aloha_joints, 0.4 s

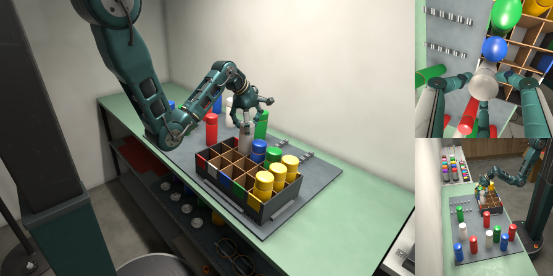R joints -2 10 117 -13 -80 -166, 506 -14 213, 15 -4 -99, -96 25 -15, 48, tips 0 -32 152, 29 17 152, -27 16 152. Torso joints 755. Base. Camera -94 -522 632, 54 66 -52, 78 -63 0
[-0.041, 0.175, 2.045, -0.229, -1.394, -2.904, 0.32, 0.000, -0.032, 0.152, 0.029, 0.017, 0.152, -0.027, 0.016, 0.152, 0.755, 0.000, 0.000, 0.000]

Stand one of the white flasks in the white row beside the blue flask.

[-0.041, 0.113, 1.923, -0.240, -1.216, -2.859, 0.22, 0.000, -0.018, 0.148, 0.011, 0.006, 0.146, -0.009, 0.005, 0.145, 0.755, 0.000, 0.000, 0.000]
